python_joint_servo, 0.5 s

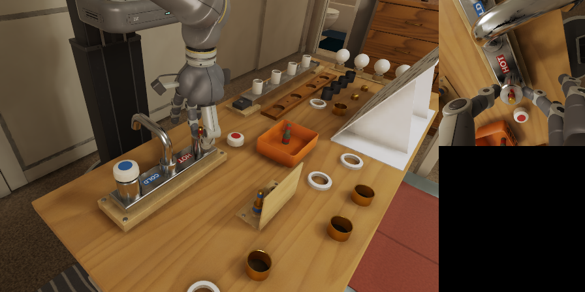R joints 67 68 69 109 -96 76 -144, 554 -148 80, 0 0 -100, -93 38 0, 39, tips 0 -33 176, 30 96 176, 0 29 178, -30 95 176. Torso joints 800. Base. Camera 956 -540 468, -53 61 -60, 73 68 4
arm.servo_j([1.163, 1.191, 1.203, 1.904, -1.672, 1.322, -2.519])
arm.gripper.move(0.039)
arm.move_thumb(0.000, -0.033, 0.176)
arm.move_index(0.030, 0.096, 0.176)
arm.move_middle(0.000, 0.029, 0.178)
arm.move_ring(-0.030, 0.095, 0.176)
torso.move(0.800)
base.move(0.000, 0.000, 0.000)

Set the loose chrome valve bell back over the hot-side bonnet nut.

arm.servo_j([1.165, 1.185, 1.206, 1.906, -1.667, 1.322, -2.520])
arm.gripper.move(0.044)
arm.move_thumb(0.000, -0.036, 0.176)
arm.move_middle(0.000, 0.032, 0.178)
